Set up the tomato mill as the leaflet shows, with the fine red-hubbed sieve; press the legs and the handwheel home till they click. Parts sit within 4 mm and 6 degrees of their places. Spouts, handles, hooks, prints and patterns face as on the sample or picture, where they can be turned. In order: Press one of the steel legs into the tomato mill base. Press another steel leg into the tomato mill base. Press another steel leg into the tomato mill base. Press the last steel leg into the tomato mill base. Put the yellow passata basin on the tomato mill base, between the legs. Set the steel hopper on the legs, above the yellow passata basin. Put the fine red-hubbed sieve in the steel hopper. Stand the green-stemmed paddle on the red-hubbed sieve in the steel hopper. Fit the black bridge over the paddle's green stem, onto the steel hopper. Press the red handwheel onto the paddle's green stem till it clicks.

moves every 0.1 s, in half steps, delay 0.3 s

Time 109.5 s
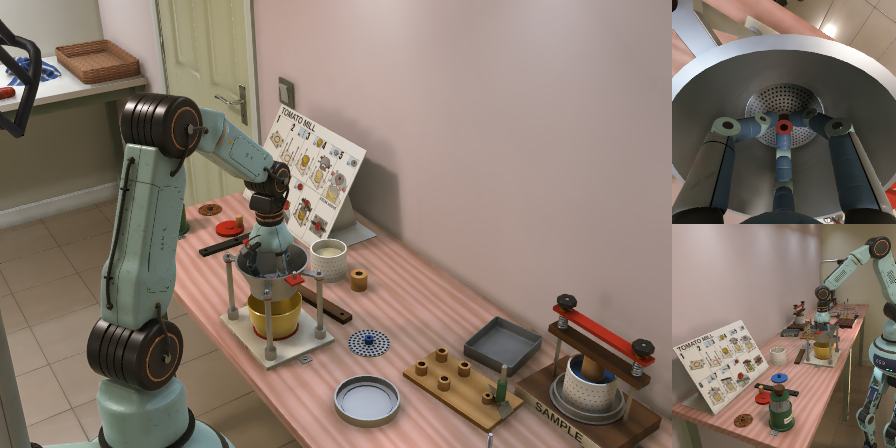C529 R469724587501600497450503587014t500484645i514507645m487506645e433610529

Rt501511494i488492493m509495495
Rt500505498i494496497m504497498
Rt500499500i501500500m499500500
Rt500498500i502501500m498501500
Rt500497500i503501500m498502500
Ri502501500
hold
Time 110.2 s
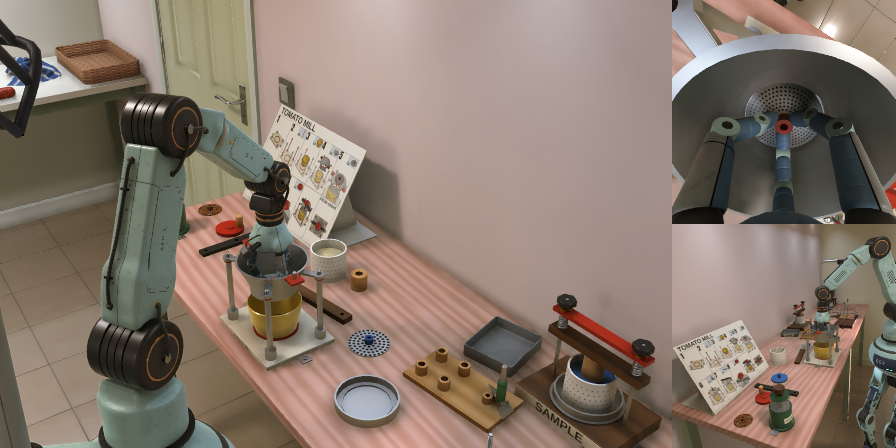C529 R469724587501600497450503587017t500482646i515508645m486507645e433610529

Rm499501500
hold
Rm499500500
hold
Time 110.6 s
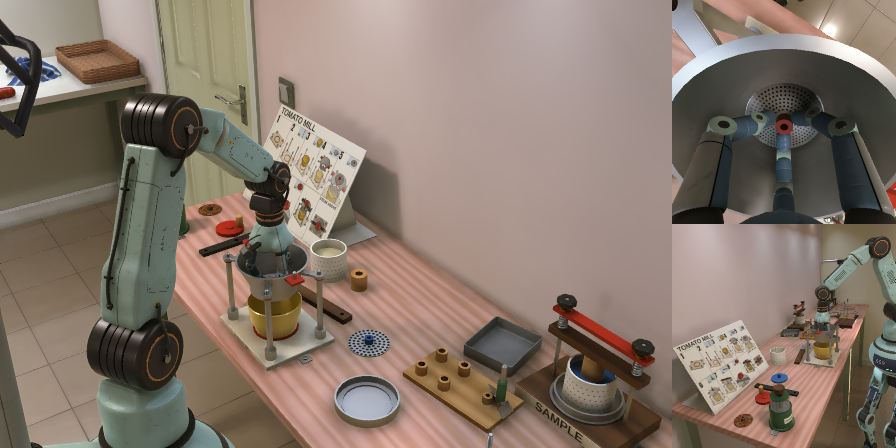C529 R469724587501600497450503587020t500481646i516509645m485508645e433610529

Ri502501500m499500500
R500490500t500498500i503502500m498501500
R500474500i504502500
R500448500t500497500i502502501m497502501
R500424500i502501501m497503501
R504406499500502500500t500498500i501501501m497503501
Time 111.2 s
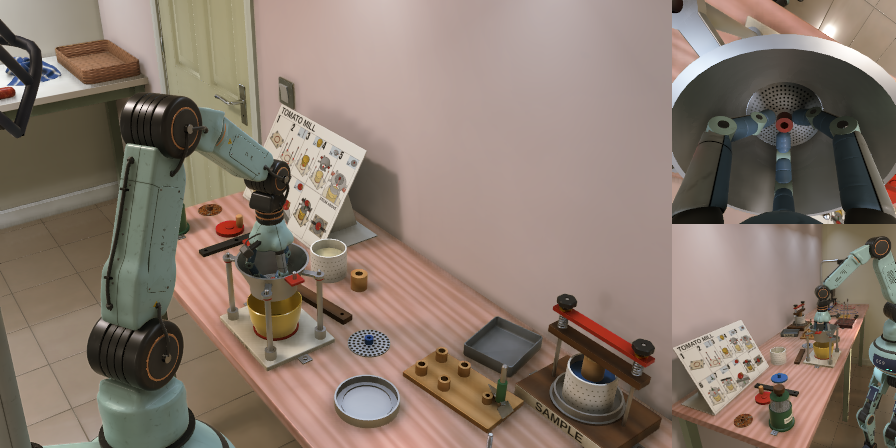C529 R469723587501600497450503587023t500480646i518510645m484509645e432610529

R508396497t500498501
R528406485504506496500m498501501
R553424468511510491500
R574460452515514487500
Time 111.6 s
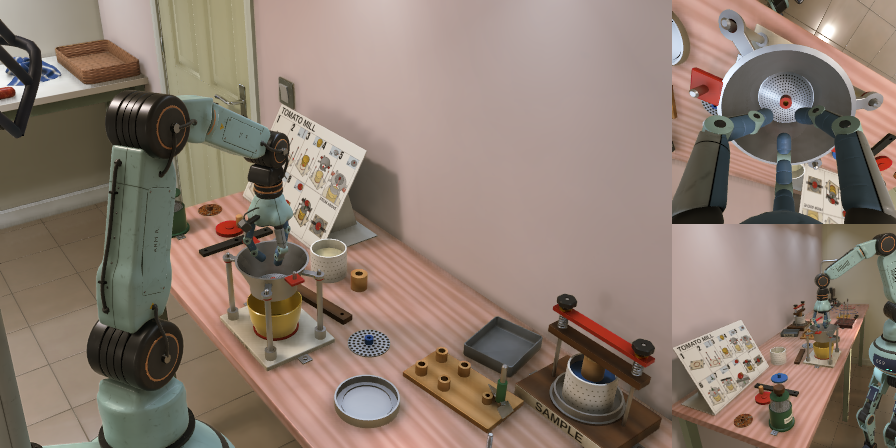C529 R469705587501600497451503587029t500477646i520511646m481511646e429607522

R588496446518518484500
R594518443518520484500
R592524445517518486500
R594528443513518487500
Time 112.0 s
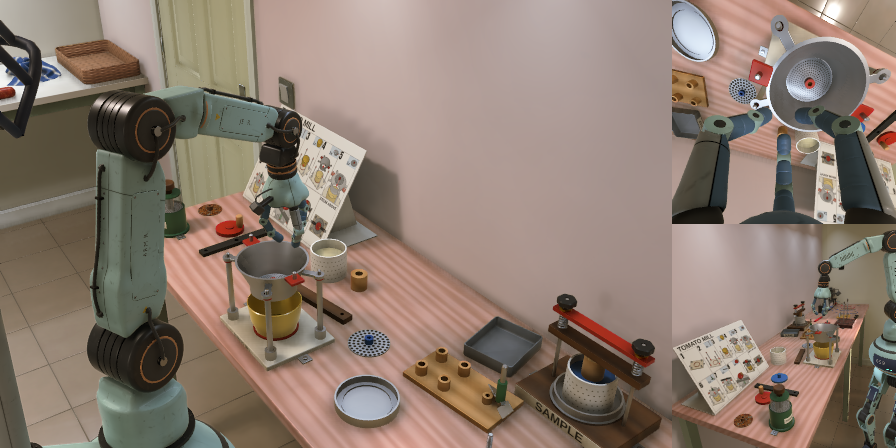C529 R482692580508599506459498591031t500476647i520511646m479512647e425604513

R594528443510520490500
R594530443508520491500i501501501
R592528445506520491500
R595530445503520494500
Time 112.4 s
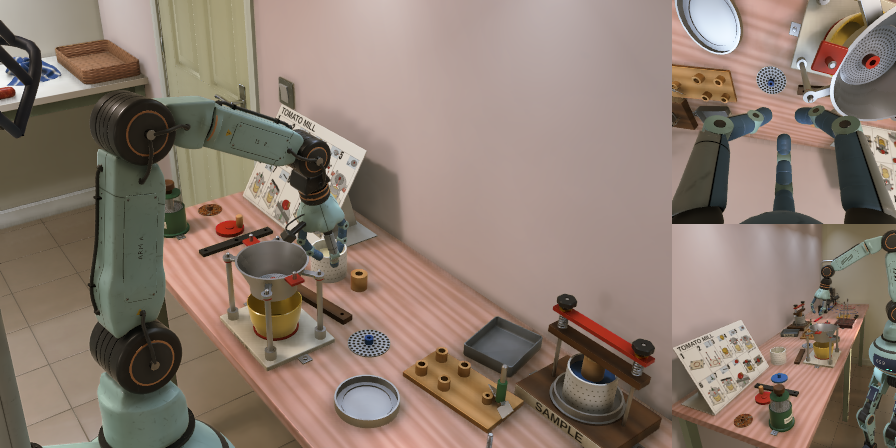C529 R503697568519597516471490595031t500476647i520511646m479512647e426603510

R594528446501518496500
R594530446500518497500
R594530446499520499500
R594528446499520501500
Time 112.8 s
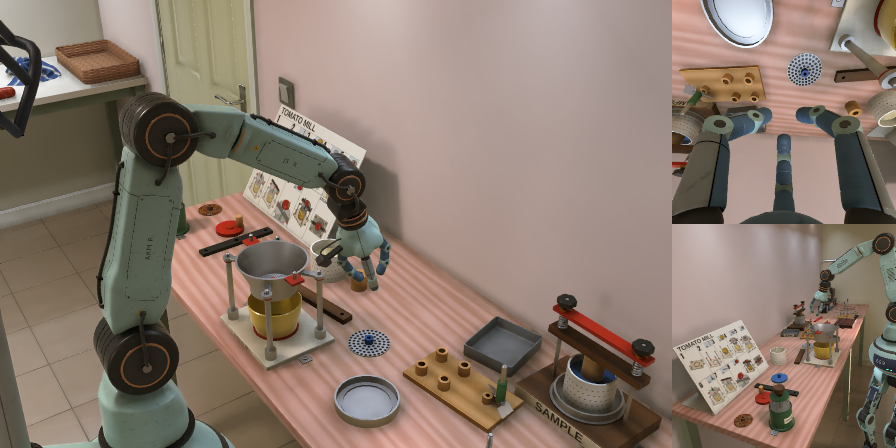C529 R523703556525595517485486598032t500476647i521512647m479512647e436605512

R594528446497520506500
R595528445496520510500
R597528446496518513500
R597528446495518517500
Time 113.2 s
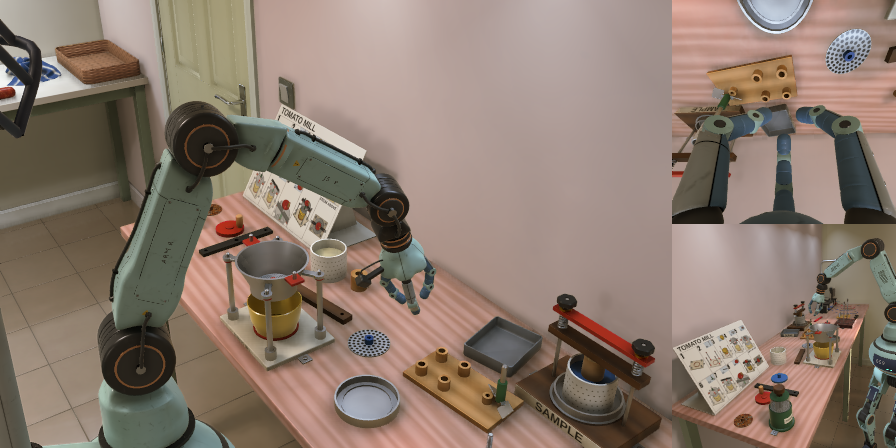C529 R544709544526596513499487599032t500476647i521512647m479512647e451610514

R597528446493520521500
R591530449493518521500
R585530452493516521500
R564526465495514517500
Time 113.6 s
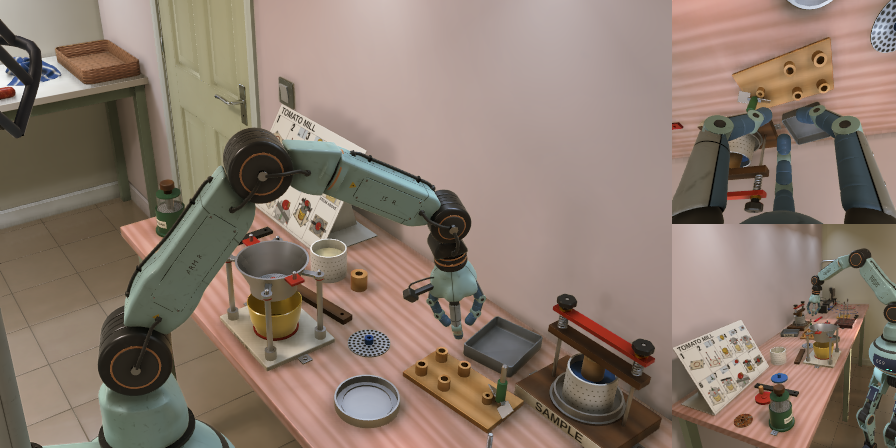C529 R564715532515599506515491599032t500476647i521512647m479512647e472621514

R542524477496508510500
R521516490497504503500
hold
hold
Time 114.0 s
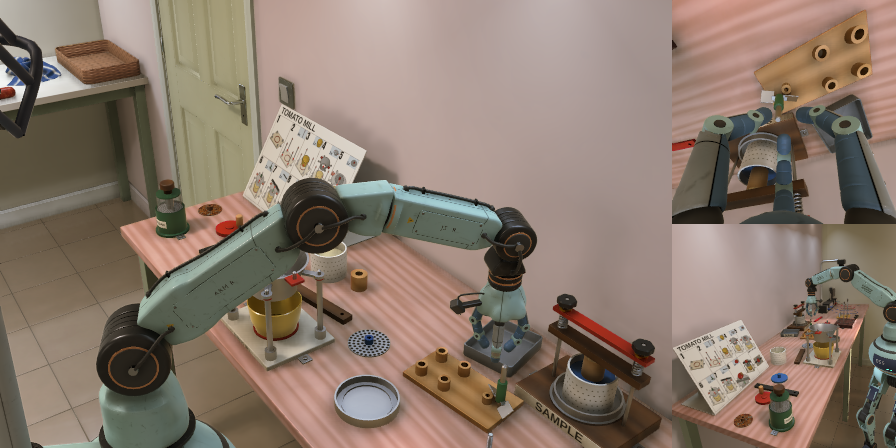C529 R581721523499600500527500596032t500476647i521512647m479512647e497645510

hold
hold
R506502500
R510504501
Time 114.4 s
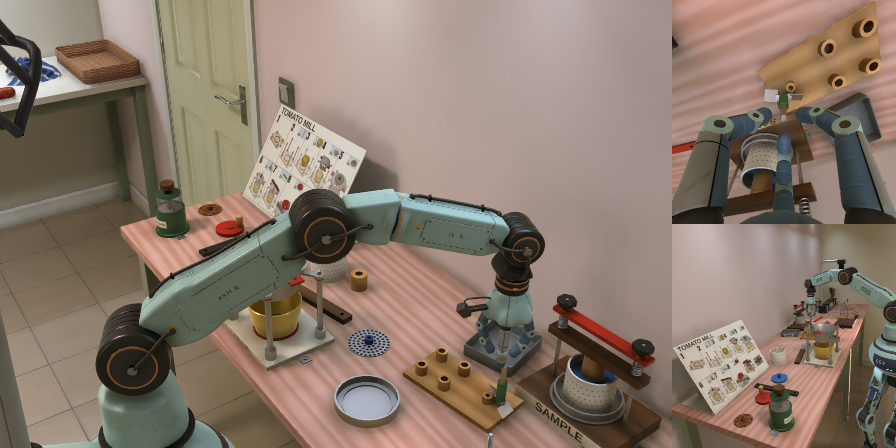C529 R582722522499600500528500596032t500476647i521512647m479512647e498647510

R513506501
R513506501
R508514500
R503526500
R501542501
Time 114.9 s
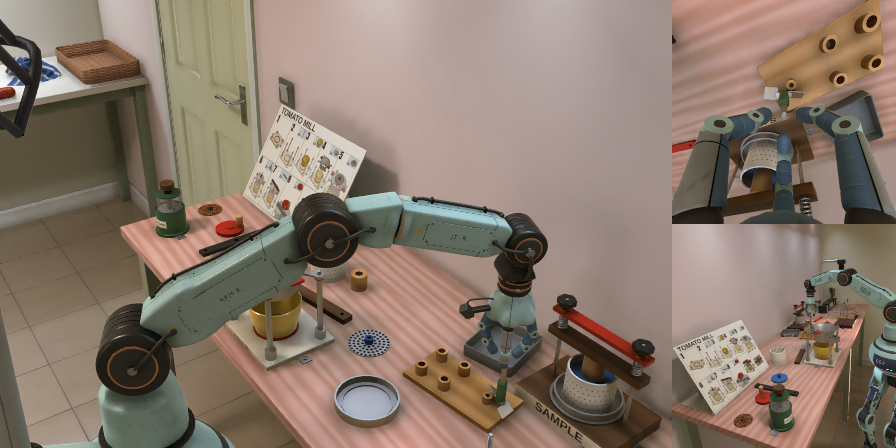C529 R584723522499600500528500596032t500476647i521512647m479512647e500650510

R499556501
R500560500
R500556500
R500542500
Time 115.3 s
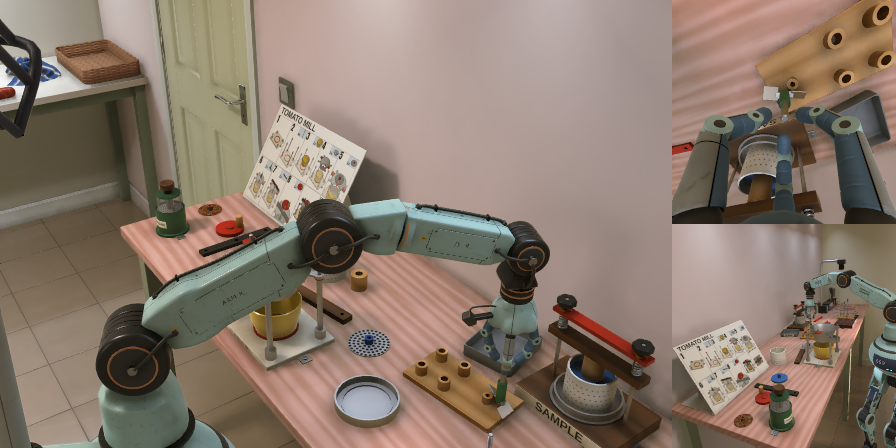C529 R585730522500600500528500596032t500476647i521512647m479512647e501653511

R499530501
R499516501
hold
hold
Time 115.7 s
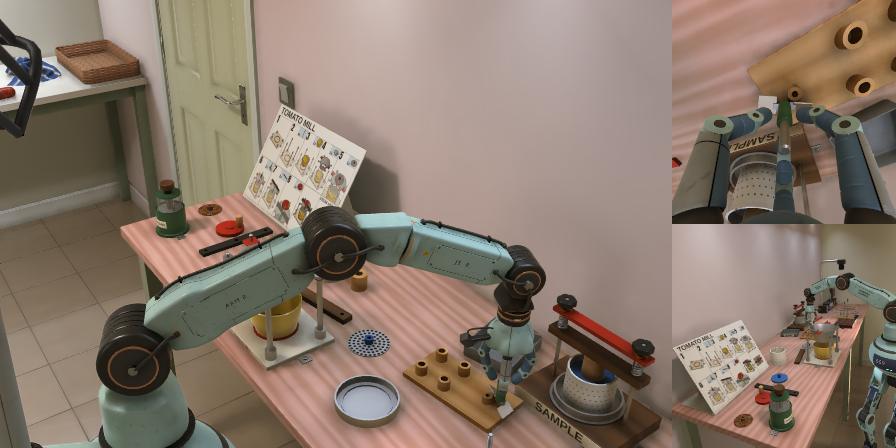C529 R585740522499600500528500596032t500476647i521512647m479512647e502655511

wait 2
Rt500512500i489494500m510494500
Rt500503499i495497498m504498498
Rt500504500i496498500m503498500
Rt500505500i495497500m505497500
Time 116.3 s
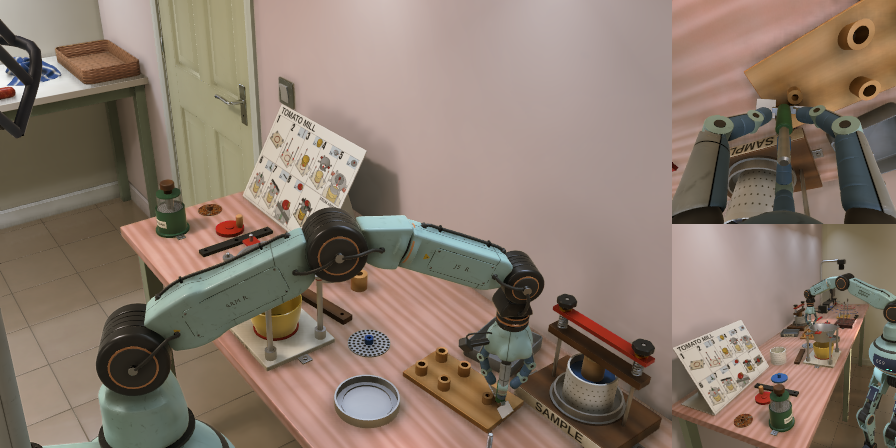C529 R585742523500600500528500596032t500476647i521512647m479512647e502656511

Rt500504500i497498500m502499501
Rt500505500i495497500m504498500
Rt500503498i496497497m503498498
Rt500508496i490494494m510495495
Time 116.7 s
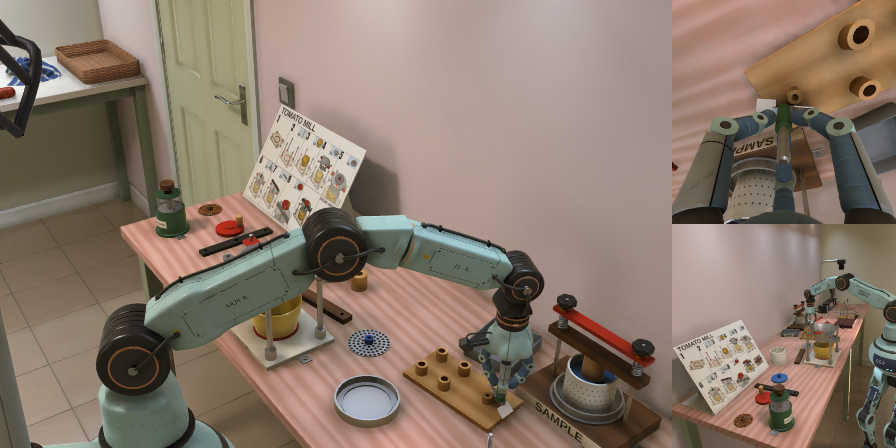C529 R585742523500600500528500596020t500482647i515509647m484509646e502656511

Rt500512494i484490490m515491491
Rt500513493i483490490m516491490
hold
Rt500509496i489493494m510494494
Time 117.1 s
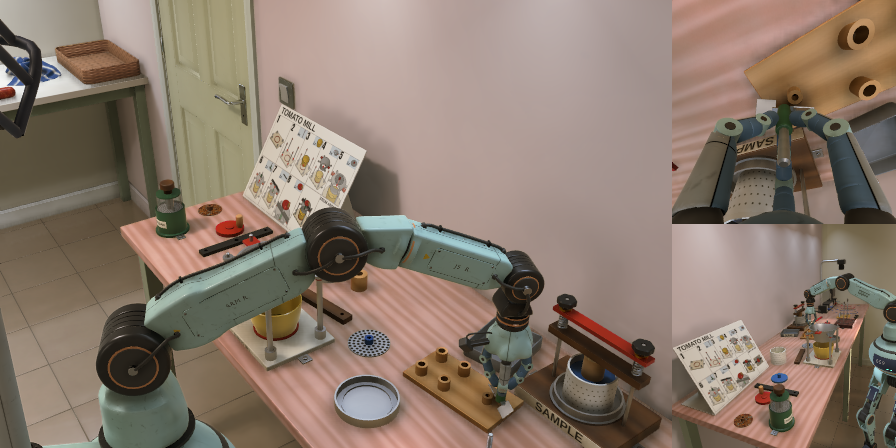C529 R585742523500600500528500596014t500485646i513508647m487508646e502656511

hold
hold
R500482500
R500462500
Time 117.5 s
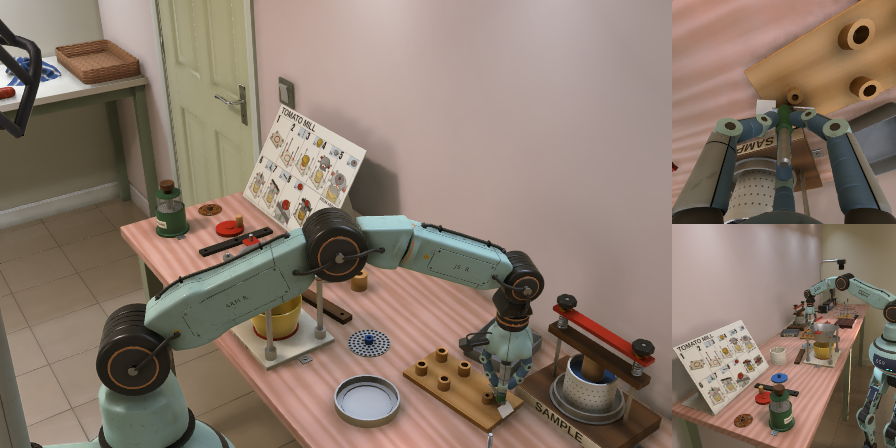C529 R585742523500600500528500596014t500485646i513508646m487507646e502656511

R496436501501500499500
R489420506501498496500t500510495i488492493m511493494
R466412518503496491500t500511495i486491492m513492493
R444418529505494486500t500512494i485490491m514492492
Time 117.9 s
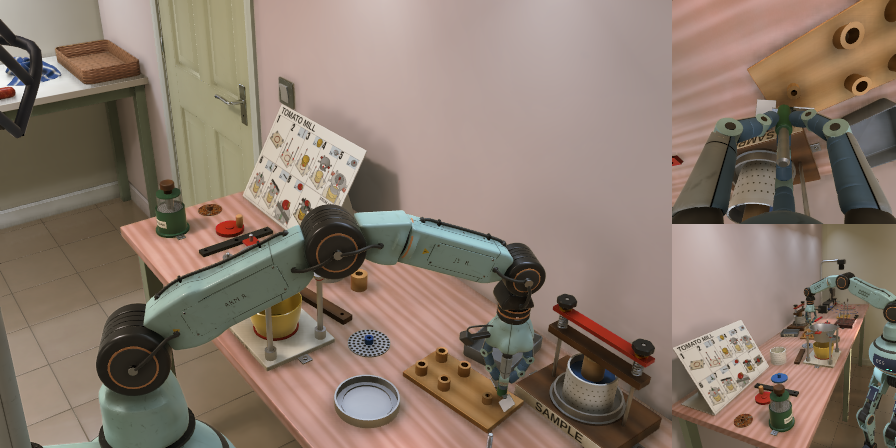C529 R585737523500600500528500596014t500485646i513508646m487507646e502654511

R424434541507492481500t500513493m515491491
R412450548507492479500
R406458551508492477500i484490491
R405460550508492480500
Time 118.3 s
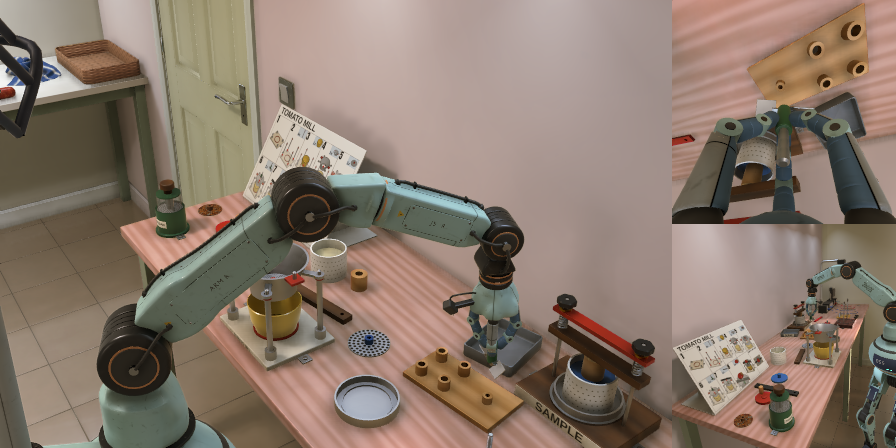C529 R576719527509600503524494597013t500485646i513508646m487507646e491637512

R405462550505490486500
R406462551504490490500
R410462550503492494500
R409462551503490497500
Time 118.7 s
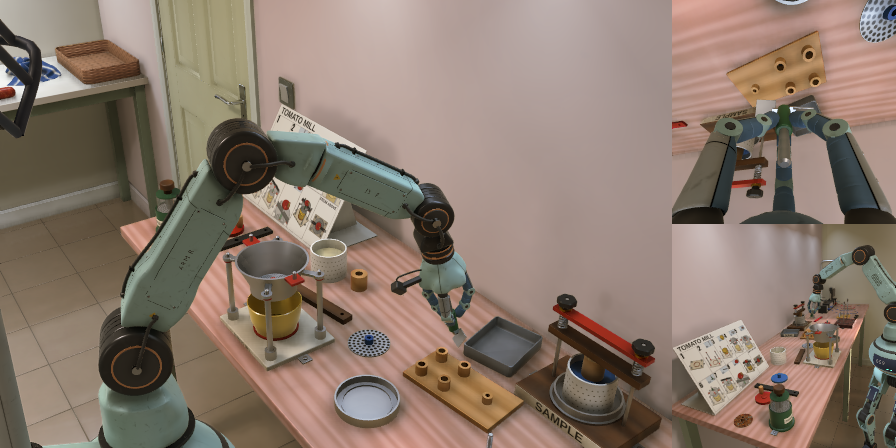C529 R556710539525596510516485598013t500485646i513508646m487507646e466617514

R409462551503490500500
R410462552503490503500
R410462552503490506500
R410462552502490507500
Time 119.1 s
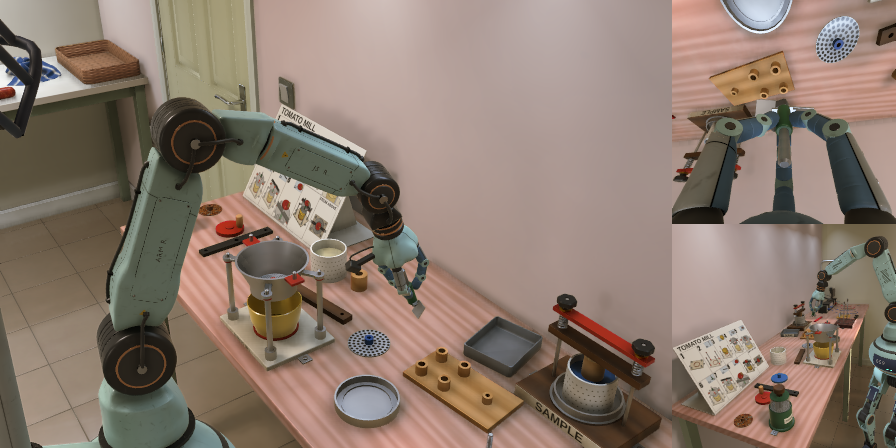C529 R536701550529595514508483598013t500485646i513508646m487507646e446608513

R409462554499490507500
R409462554497490509500
R408464555495490511500
R409466554493490513500
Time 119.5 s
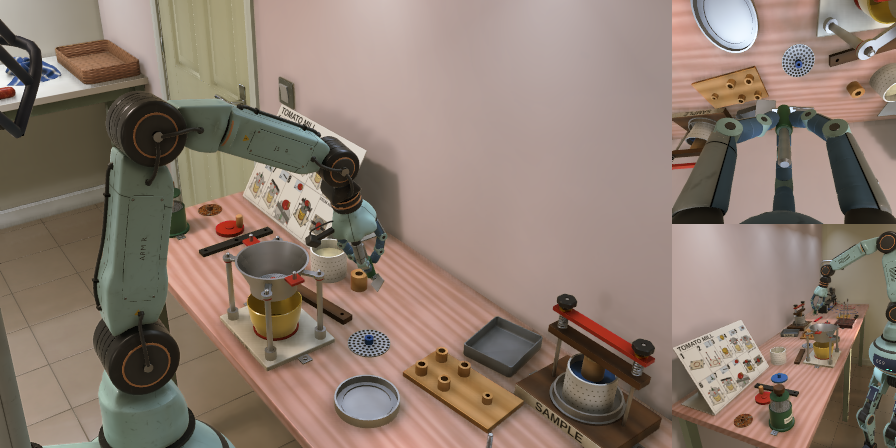C529 R516693561525595517502482598013t500485646i513508646m487507646e431604510

R409468557490490516500
R409470557488490516500
R409482557486490517500
R409500557485490519500
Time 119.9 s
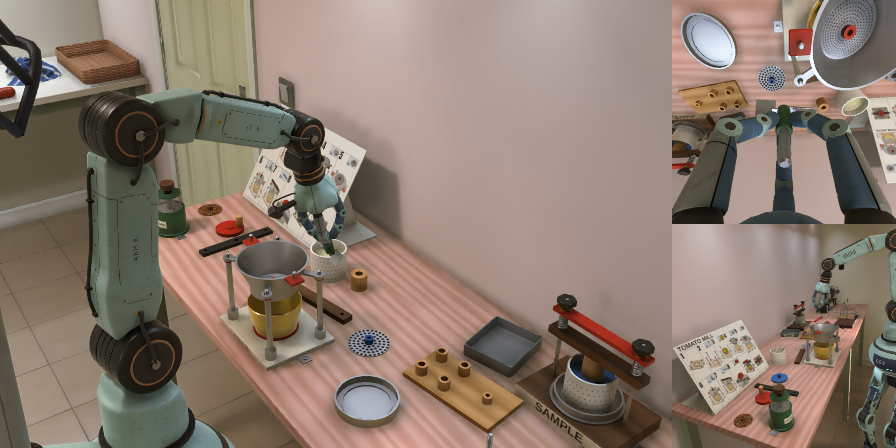C529 R493685573516598514495487599013t500485646i513508646m487507646e422602507

R426538548486492517500i485489490
R443572536489494514500
R466590520
R486588509
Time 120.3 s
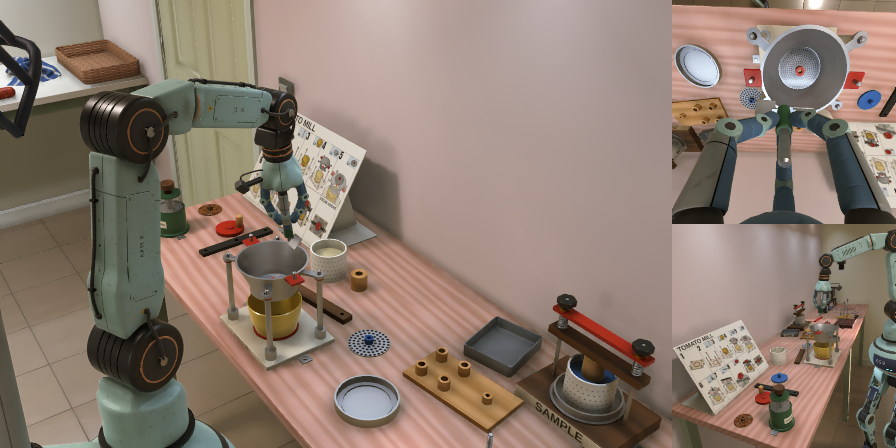C529 R475684583506600505490496599013t500485646i513508646m487507646e423603510

R497568503500500503500
R500546500
R500524500500500500500
R500506500
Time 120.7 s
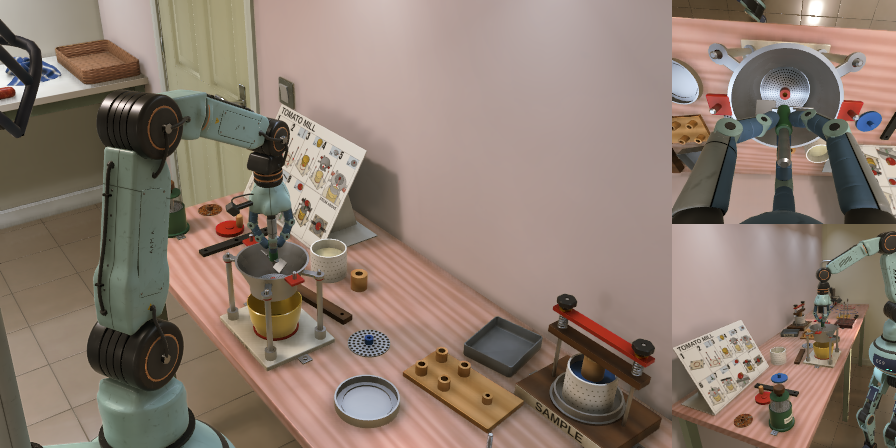C529 R469704587500600501488499599013t500485646i513507646m487507646e428606519

hold
hold
hold
R500502500
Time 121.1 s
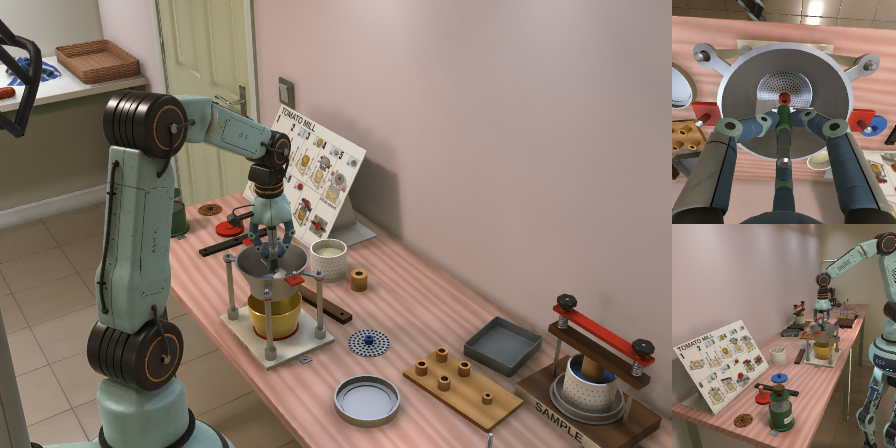C529 R469707587500600501488499599013t500485646i513507646m487507646e428606520

R497504500
R497506500
R497508500
R497508500
R497508500
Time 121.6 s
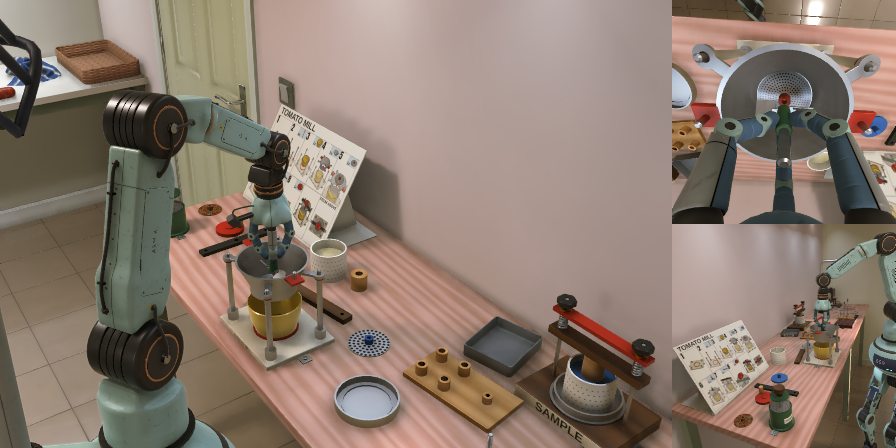C529 R469708587500600501488499599013t500485646i513507646m487507646e428606521

R499508499
R500508500
R500508500
R500508500
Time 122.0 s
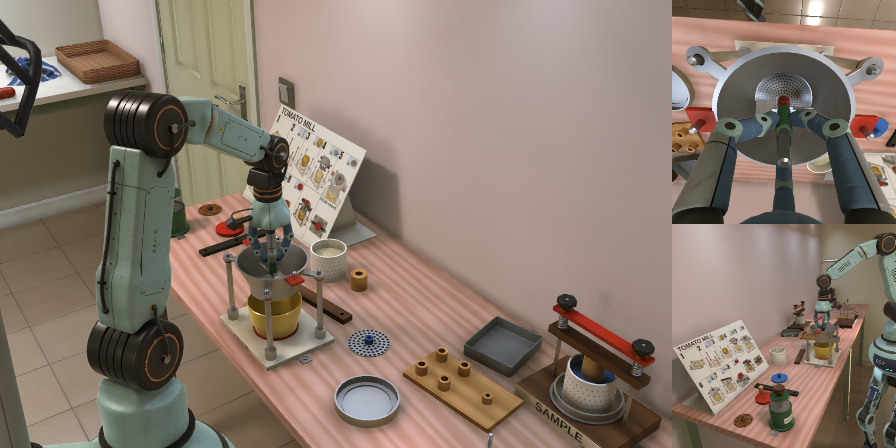C529 R468709587500600501488499599013t500485646i513507646m487507646e428606521

R500508500
R500508500
R500508500
R500508500
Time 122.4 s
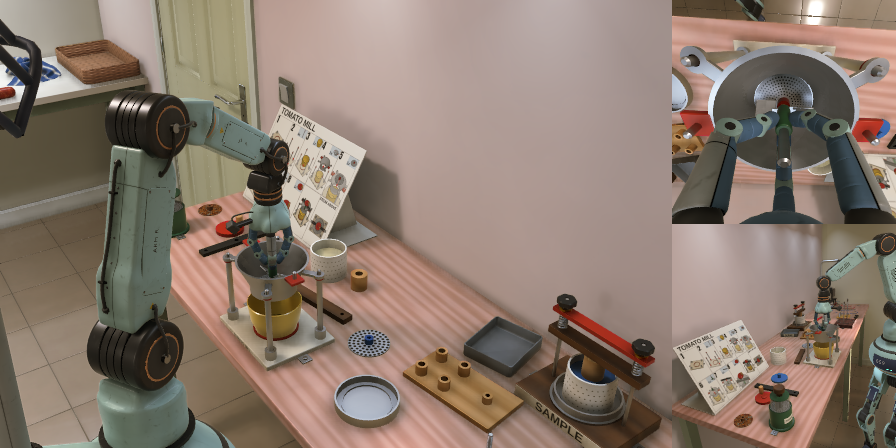C529 R468711587500600501488499599013t500485646i513507646m487507646e429607522

R500510500
R500510500
R500508500
R500500500
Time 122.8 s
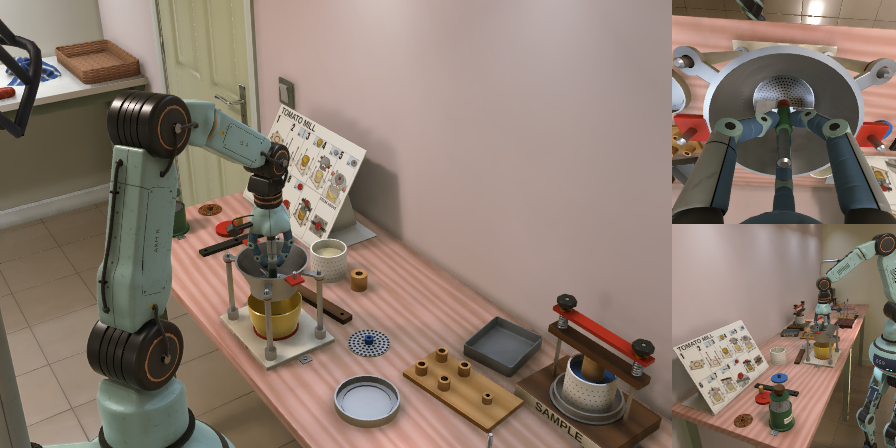C529 R468714587500600501488499599013t500485646i513507646m487507646e429607523

hold
R500500500
hold
hold
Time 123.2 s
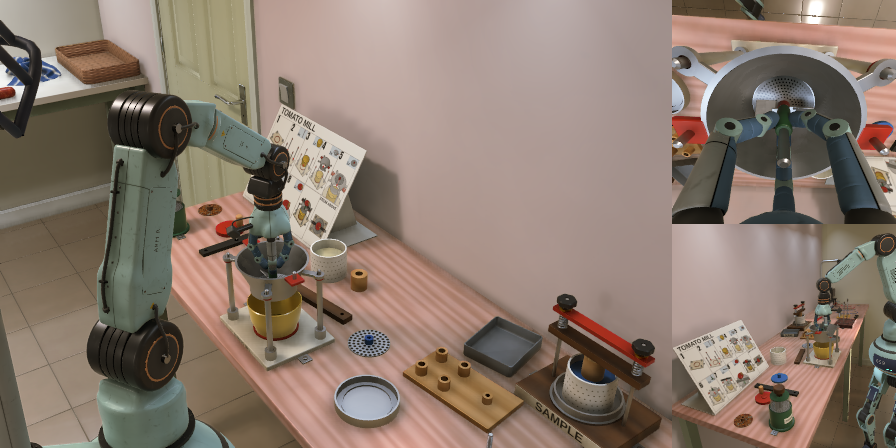C529 R468714587500600501488499599013t500485646i513507646m487507646e430607523

hold
Rt500510496i489491493m511493494
Rt500503499i496497498m504498498
Rt500499500i501501500m499501500
Rt500497500i502502500m497502500
Rt500495500i504502500m496502500
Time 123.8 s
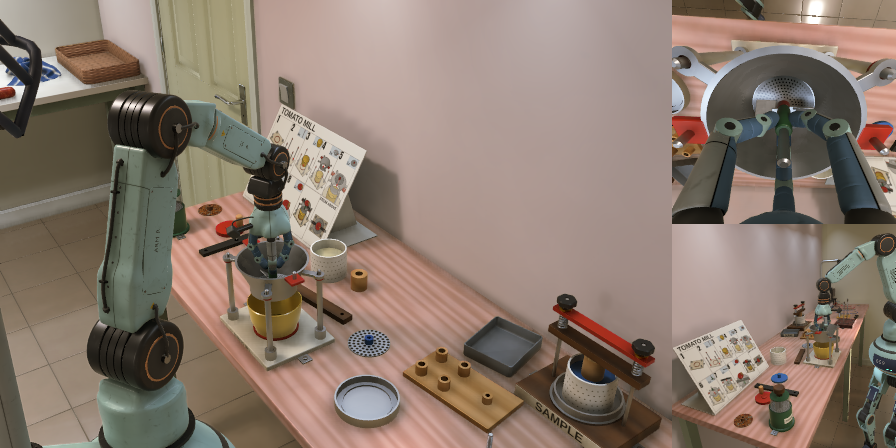C529 R468714587500600501488499599014t500485646i513507646m487507646e429607523

Rt500492500i508504500m493504500
Rt500494500i506503500
Rm496502500
hold
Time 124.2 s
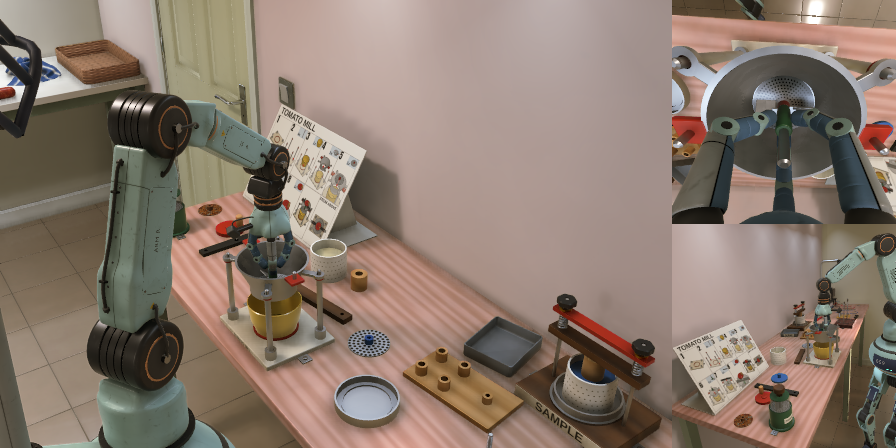C529 R468714587500600501488499599021t500481646i516509646m484509646e429607523

hold
R500484500t500494500i506503500m494503500
R500462500t500487500i511507500m489507500
R500438500
R501418501
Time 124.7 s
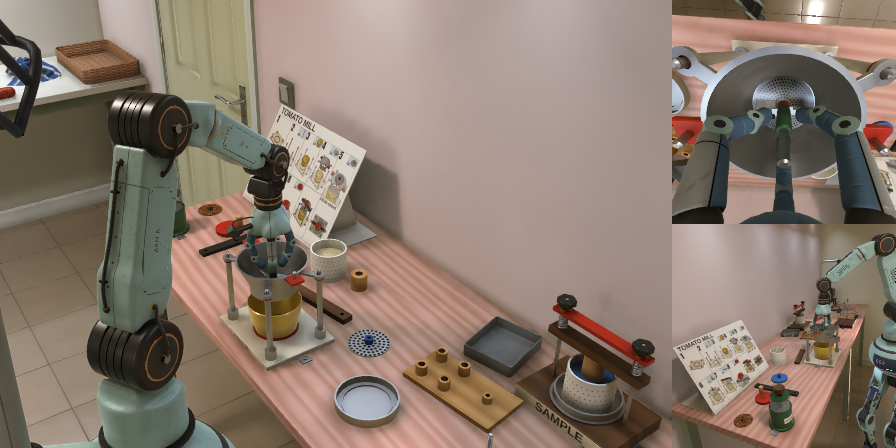C529 R468714587500600501488499599032t500476646i521512646m479512646e429607522

R504400504
R507400507501506499500
R517430514507516496500i501500500
R529468522514526494500
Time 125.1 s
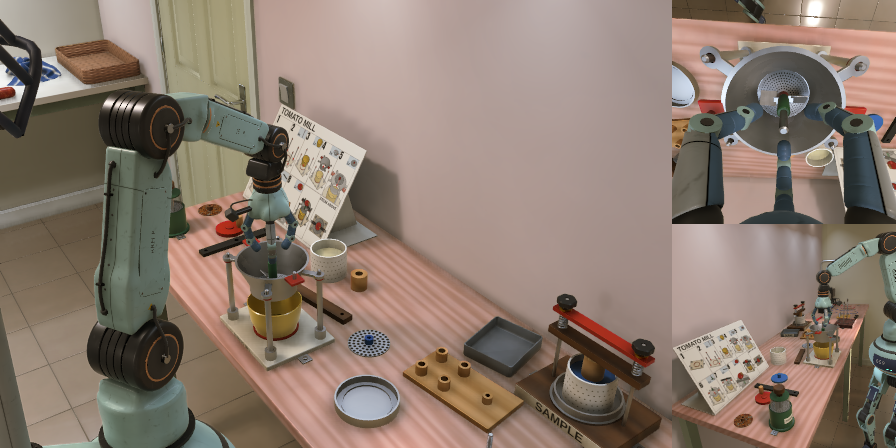C529 R468701587500600501488499599055t500464646i531518647m469518646e427605518

R534502528518530493500
R534520528518532493500
R533526526520532494500
R533524526520532494500
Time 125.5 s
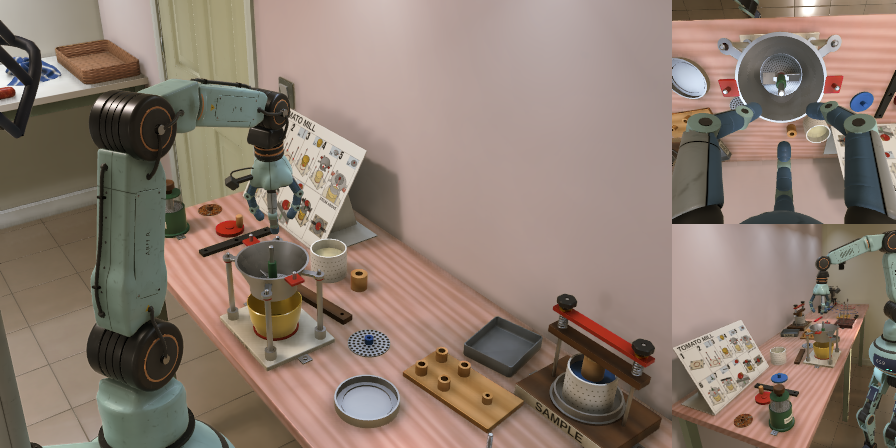C529 R473686591504600508502492600058t500463646i532519647m468519646e426604515

R533522523518530495500
R529522522518526495500
R520516517514518497500
R513510510510512498500
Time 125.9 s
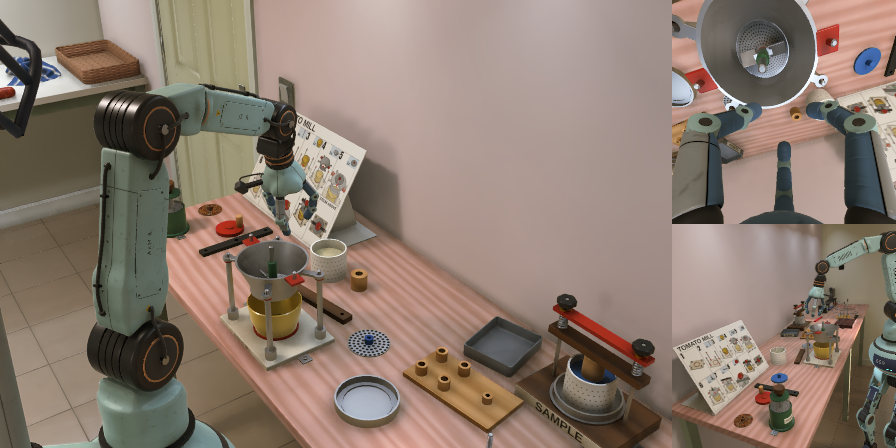C529 R480691597512597520525478594058t500463646i532519647m468519646e427605517

R507504504506506500500
hold
hold
R500500500
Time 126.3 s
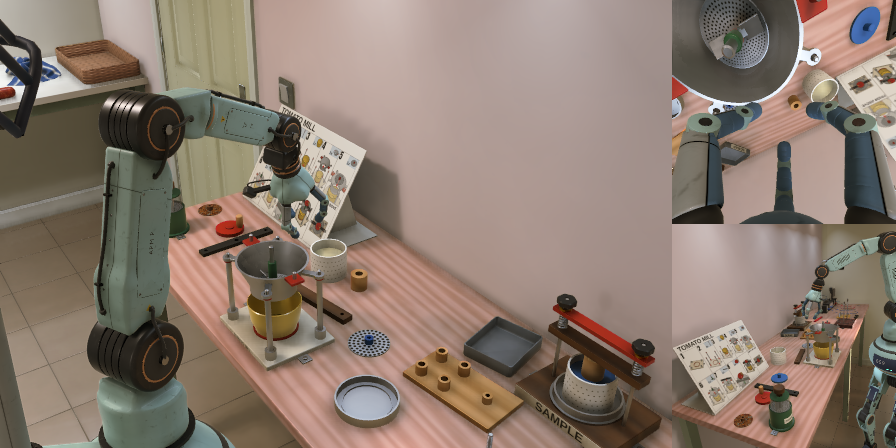C529 R485694601516595527536469588058t500463646i532519647m468519646e428605517

hold
B505503500
B513507500
B523512499
R496502507 B532517499
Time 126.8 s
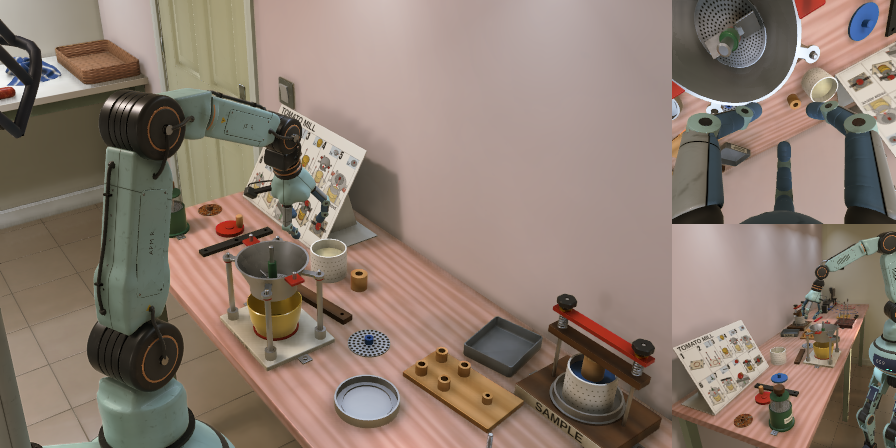C529 R485694601516595527536469588058t500463646i532519647m468519646e428605518

B540521499
B547525499
B553528498
B556529498
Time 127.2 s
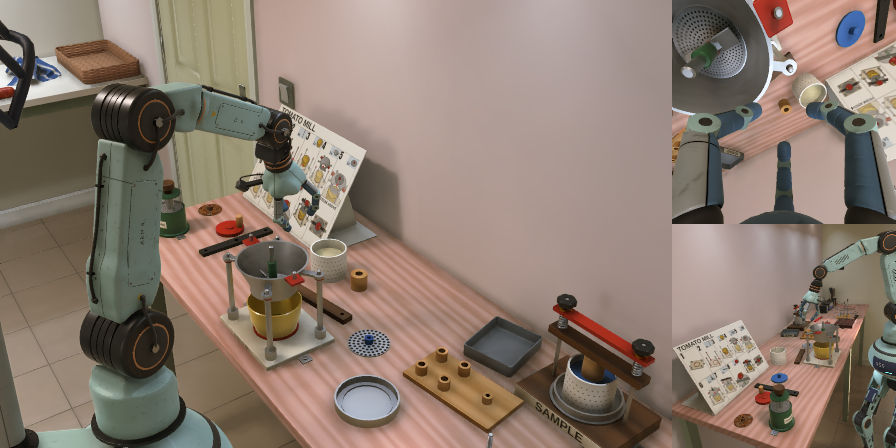C529 R477694613516595527536469588058t500463646i532519647m468519646e419605530

B559530498
B559531499
B558531499
B556530498
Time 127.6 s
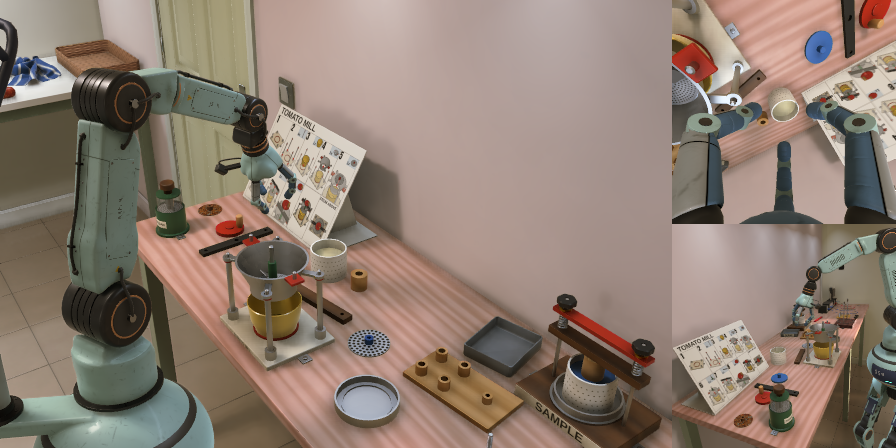C529 R461694636516595527537469588058t500463646i532519647m468519646e404605553

B552528498
B548525499
B542522499
B533517499
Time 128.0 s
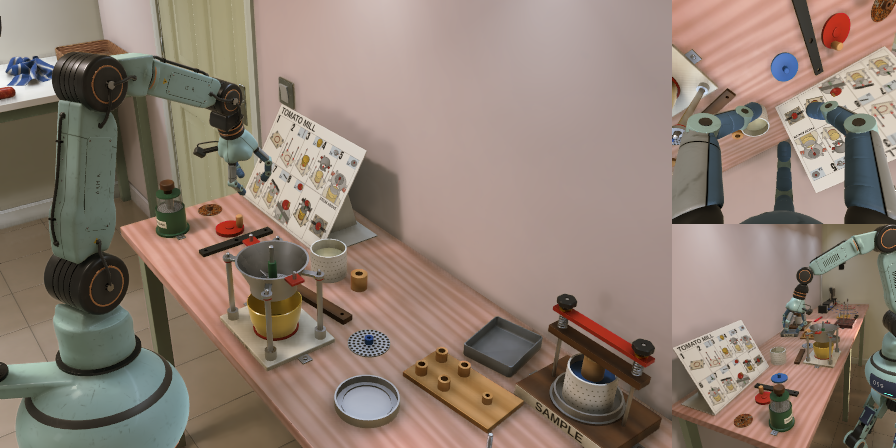C529 R446694658516595527537469588058t500463646i532519647m468519646e388605576

B524513499
B516508500
B507504500
hold
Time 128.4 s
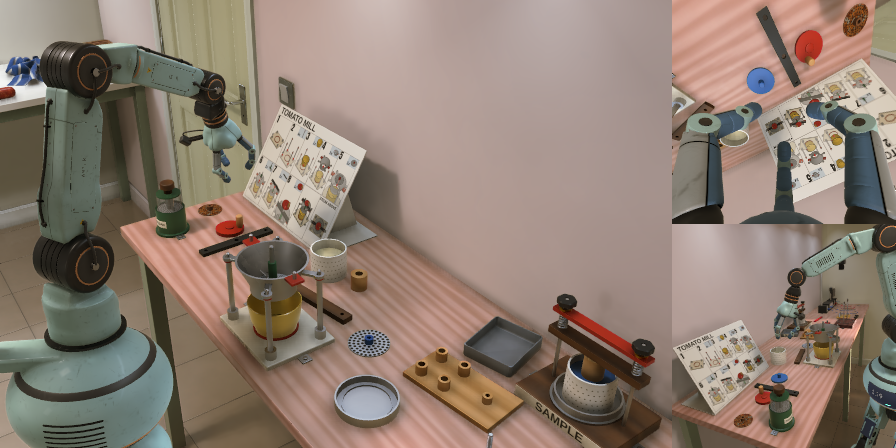C529 R437695672517595527537469587058t500463646i532519647m468519646e380605588

hold
hold
hold
hold
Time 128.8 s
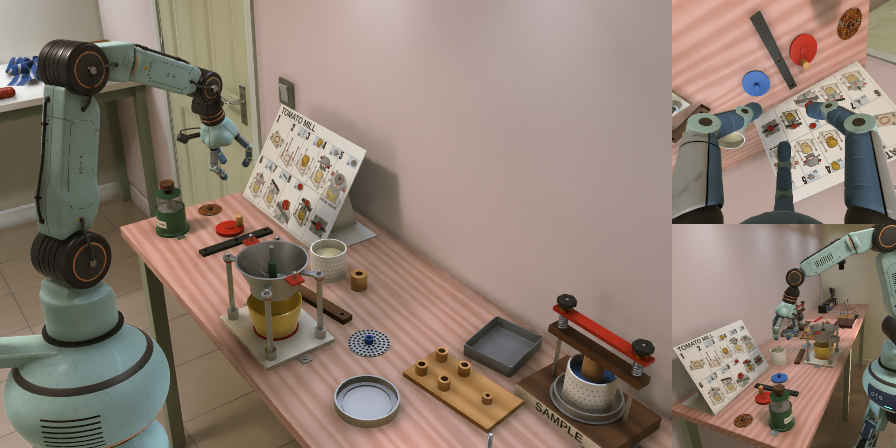C529 R436694674516595527537469587058t500463646i532519647m468519646e378605592

hold
hold
R499506501500508503500
R497516503502518507500
